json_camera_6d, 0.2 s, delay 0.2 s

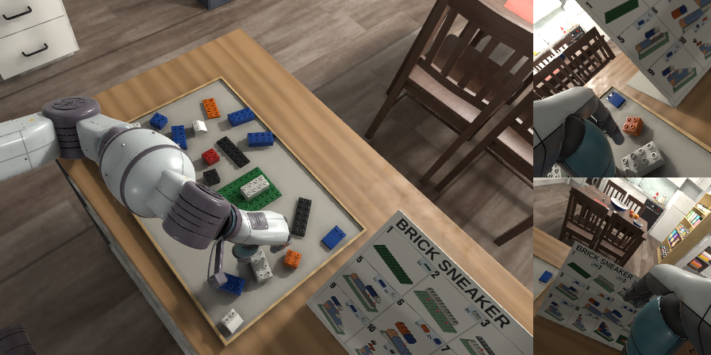R 151 270 427, -12 51 85, 82 -44 37, 119, tips 21 -14 152, 30 130 154, 6 130 155. L -12 154 828, -9 50 86, -93 27 -25, 25, tips 22 -26 153, 23 -89 155, 9 -55 93. Base. Camera 848, 12 -50 -85
{"right": {"position": [0.151, 0.270, 0.427], "rotation": [-0.562, -0.744, 0.360, 0.818, -0.437, 0.375], "gripper": 0.119, "thumb": [0.021, -0.014, 0.152], "index": [0.030, 0.130, 0.154], "middle": [0.006, 0.130, 0.155]}, "left": {"position": [-0.012, 0.154, 0.828], "rotation": [0.358, 0.825, -0.438, -0.930, 0.271, -0.250], "gripper": 0.025, "thumb": [0.022, -0.026, 0.153], "index": [0.023, -0.089, 0.155], "middle": [0.009, -0.055, 0.093]}, "base": [0.000, 0.000, 0.000]}

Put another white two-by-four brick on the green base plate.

{"right": {"position": [0.151, 0.271, 0.427], "rotation": [-0.562, -0.744, 0.360, 0.818, -0.437, 0.374], "gripper": 0.119, "thumb": [0.021, -0.014, 0.152], "index": [0.030, 0.130, 0.154], "middle": [0.006, 0.130, 0.155]}, "left": {"position": [-0.013, 0.178, 0.843], "rotation": [0.349, 0.827, -0.441, -0.933, 0.263, -0.246], "gripper": 0.018, "thumb": [0.022, -0.032, 0.153], "index": [0.023, -0.084, 0.155], "middle": [0.009, -0.055, 0.093]}, "base": [0.000, 0.000, 0.000]}
